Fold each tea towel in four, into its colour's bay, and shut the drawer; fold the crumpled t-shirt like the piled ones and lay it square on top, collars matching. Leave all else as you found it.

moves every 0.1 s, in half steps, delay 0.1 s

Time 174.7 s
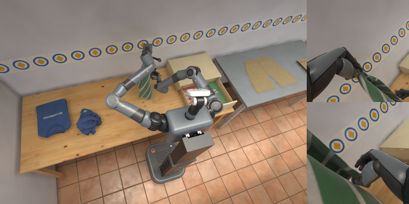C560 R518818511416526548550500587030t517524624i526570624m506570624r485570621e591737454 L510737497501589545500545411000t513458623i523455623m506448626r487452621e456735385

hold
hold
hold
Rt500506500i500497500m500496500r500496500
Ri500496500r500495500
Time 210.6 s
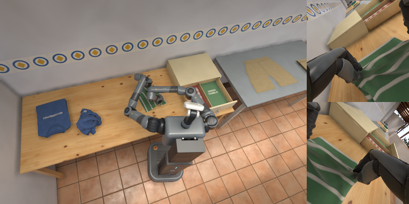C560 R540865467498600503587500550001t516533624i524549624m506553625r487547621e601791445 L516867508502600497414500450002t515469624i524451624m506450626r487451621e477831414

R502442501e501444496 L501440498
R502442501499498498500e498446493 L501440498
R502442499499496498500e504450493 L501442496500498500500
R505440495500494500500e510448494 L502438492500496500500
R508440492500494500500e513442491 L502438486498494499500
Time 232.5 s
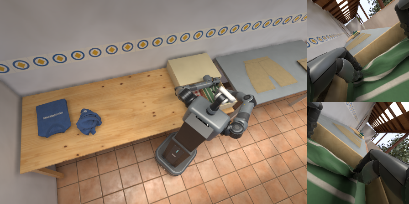C560 R723878488532594512589466531000t514534624i524548624m506553626r487547621e711776421 L706879531533594509411534470002t515468624i524450625m506449627r487451621e590839479

R500496500 L500496500
R502490501 L502490501
R504484501 L502484501
R506482502 L502482499
R506482502 L501482498
R505482503 L502482501
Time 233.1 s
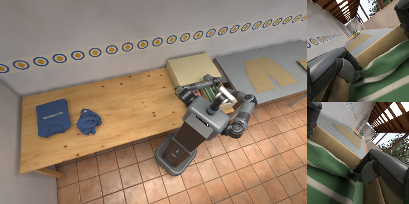C560 R724875488532594512589466531000t514534624i524548624m506553626r487547621e712774421 L706876532533594509411534470002t515468624i524450625m506449627r487451621e590838480

R503484503 L502484501
R504488501 L502486499
hold
hold
R500498500
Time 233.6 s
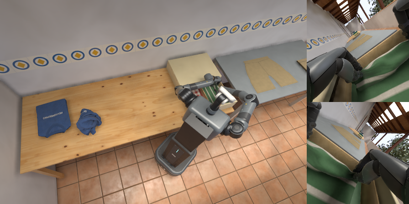C560 R725871488532594513589466531000t514534624i524548624m506553626r487547621e713771420 L707872531533594509411534469002t515468624i524450625m506449627r487451621e590837480

hold
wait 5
Rt507535485i499482491m500488494r500502500 Lt506465484i498520490m500512492r500499500
Rt504521493i500495497m500497497r499508500 Lt503479493i500504498m500502496r499494500
Rt503503499i501510501m500507499r499512500 Lt502496499i501492500m500491498r499488500
Rt502496500i501514501m500510499r499513500 Lt501503500i501488500m500490498
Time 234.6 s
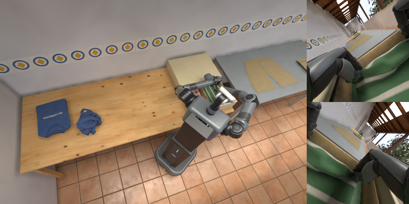C560 R725871488532594512589466531001t515535624i524551625m506555626r487552621e713771420 L707872531533594509411534470003t516467623i524447626m506446626r487448621e590837480

Rt502493500i502516500m500509498r499510500 Lt501505500i501489498m500490498r499491499
Ri501510499m500506499 Li501491498m500492499r499494500
Rt500497500i500503499m500501500 Li500497499m500497500r500497500
Ri500498500 Lt500501500i500501500
Lt500499500i500502501m500502500
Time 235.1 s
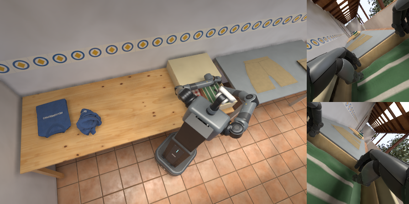C560 R725871488532594513589466531019t517529623i525566624m506564624r486564621e713771420 L707872531533594509411534470020t517471623i525434624m506435624r486436621e590837480

Lt500499500
Lm500501500
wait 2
R498490499 L499488498
R494478498 L495476497
R491464495 L490464497
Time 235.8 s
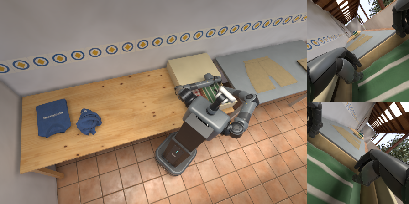C560 R724870489532594513589466531018t517529623i525564625m506564625r486564621e713770420 L707871531533594509411534470017t517470623i525436625m506436624r486436621e590837480

R489458495 L486458496
R489454495499500502500 L486454496499500502500
R487454494498500506500 L487454494498500506500
R487454494498500508500 L487454494498500508500
R487454494498500508500 L487454494498500508500
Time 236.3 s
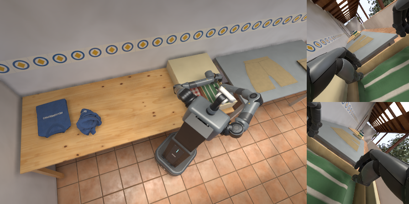C560 R721858487529595512590468531018t517530623i525564625m506564625r486564621e714762417 L703859530531595509410532469017t517470623i525436625m506436624r486436621e587835483

R486454492498500508500 L485454494496500507500
R486454492495500509500 L485454494495500509500
R484456492495500509500 L484454492497500510500
R484458492498500508500 L486456492498500508500
R486464492498500506500 L488464493497500505500
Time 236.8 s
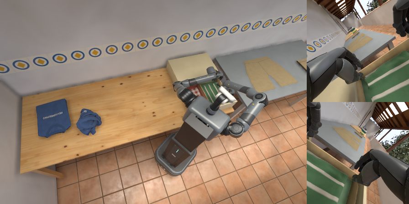C560 R717846485522597510592476532018t517530623i525564625m506564625r486564621e717753411 L699847528523597506408524469017t517470623i525436625m506436624r486436621e585831487

R489474493497500505500 L489474495498500506500
R495486497 L494486498499500504500
hold
hold
hold
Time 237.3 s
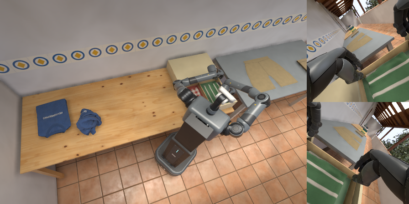C560 R715842484519598509592479532018t517530623i525564625m506564625r486564621e718749409 L697843528520598505408521468017t517470623i525436625m506436624r486436621e585828489

R499498487501498498500t500502500i500497500m500497500r500496500 L485488500500498500500
R497496472501492498500t500504500i499495500m500495500r501494500 L467476501499494502500
R497494458501488496500t500504500i499494500m500495500 L447466505501490502500
R497496449501484496500t500504500i499494500m500494500r501494500 L436462506501488502500
R497496449501482496500t500504500i499494500m500494500r501494500 L431462509499488504500
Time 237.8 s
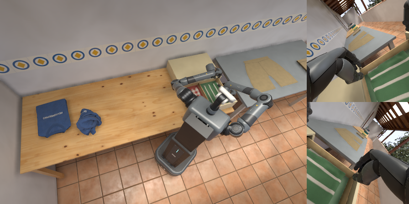C560 R714841478520597511590477538009t517533623i525559625m506559625r486558621e719746405 L689837529519598507409520463017t517470623i525436625m506436624r486436621e580827489

R498498454501484496500i499494500m500494500r501494500 L430466508499488504500
R499500458502484494500t500504500m500495499e505476474 L430470508501488504500
R499502458502484494500t500504500i500497499 L429476510499488504500
R498502460501486496500t500504500 L427478510499488502500
R500506461501488496500t500504500m500499500 L423480509500486500500
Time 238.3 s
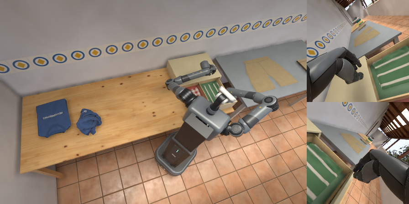C560 R714841466523596515581473551000t517538623i524552625m506551624r487552621e722740397 L670829531516598508413518453017t517470623i525436625m506436624r486436621e567825488

R502508461503490497500t500503499i500497499 L423480509500486500500
R502510463503488497500t502514495i499491497m500496499 L423482509499486502500e455502474
R501512467503488497500t502518492i499488495m500495497 L423486510499486502500
R502514469503488497500t501509497i499494498m500497499 L423488510500486500500
R503516474503488495500t501501500i500498499m500500499 L421490510500486500500
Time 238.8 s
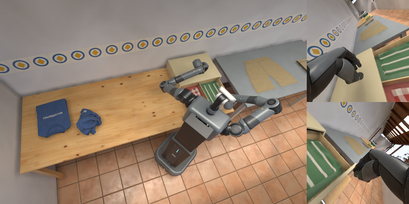C560 R714843456524595520574469559000t516542622i524551624m506550624r487552621e724739392 L649824534515598511420518442017t517470623i525436625m506436624r486436621e553825481

R502518478503490495500t501500500m500500501 L421490510499486502500
R500518484501492496500i500498499 L423492510499486502500
R499522487500492500500m500499500 L425494511499484502500
R500528492500494500500 L422496512500484500500
R502532492500494500500 L422496512500484500500
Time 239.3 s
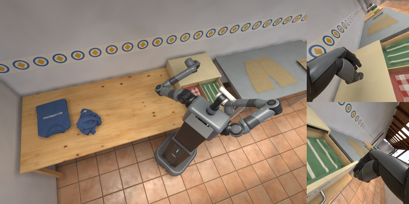C560 R714849452524594524568466565000t516540623i524551624m506550625r487552621e726741391 L627822537513598512429518432017t517470623i525436625m506436624r486436621e543826471

R502536494500494500500 L422498512499484502500
R500538494 L421498510499484502500
R499542496500496500500 L422500506500484500500
R501544498 L422500504500484500500
R500548500500498500500 L422500498499486502500
